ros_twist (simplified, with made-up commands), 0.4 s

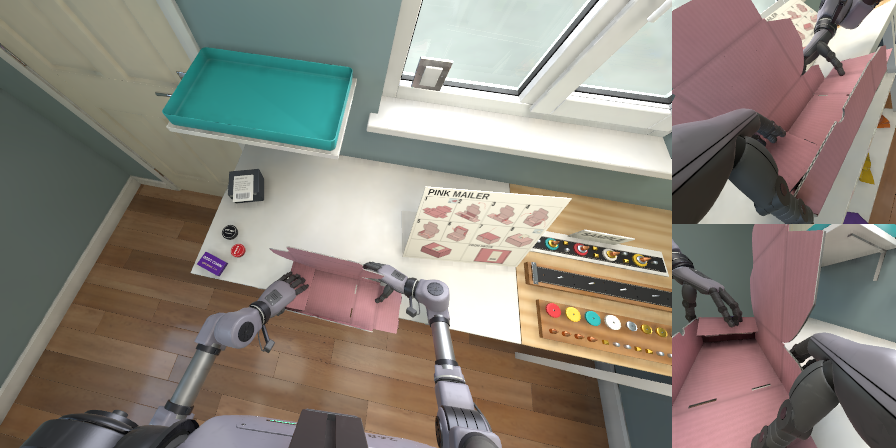R 322 -95 808, -23 56 -79, 71 65 25, 96, tips 19 -12 122, 25 97 126, 5 106 125, -16 106 122, -40 102 103. L 247 156 849, 10 -6 -99, -81 57 -11, 96, tips 17 8 123, 26 -105 124, 5 -107 125, -16 -110 121, -40 -102 103. Base. Head 7 69. Camera 216 7 1644, 36 4 -93, 12 -99 0

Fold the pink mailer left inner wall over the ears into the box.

right_twist: {linear: {x: 0.000, y: 0.000, z: 0.000}, angular: {x: 0.00, y: 0.00, z: 0.00}}
right_gripper: {position: 0.084}
right_thumb: {thumb_x: 0.000, thumb_y: 0.000, thumb_z: 0.000}
right_index: {index_x: 0.000, index_y: 0.000, index_z: 0.000}
right_middle: {middle_x: 0.000, middle_y: 0.000, middle_z: 0.000}
right_ring: {ring_x: 0.000, ring_y: 0.000, ring_z: 0.000}
right_little: {little_x: 0.000, little_y: 0.000, little_z: 0.000}
left_twist: {linear: {x: -0.002, y: 0.042, z: 0.000}, angular: {x: -0.01, y: 0.00, z: -0.67}}
left_gripper: {position: 0.096}
left_thumb: {thumb_x: -0.003, thumb_y: 0.010, thumb_z: -0.001}
left_index: {index_x: 0.000, index_y: 0.000, index_z: 0.000}
left_middle: {middle_x: 0.000, middle_y: 0.000, middle_z: 0.000}
left_ring: {ring_x: 0.003, ring_y: 0.006, ring_z: -0.001}
left_little: {little_x: 0.000, little_y: 0.000, little_z: 0.000}
cmd_vel: {linear: {x: 0.000, y: 0.000}, angular: {z: 0.000}}
head: {pan: 0.00, tilt: 0.00}
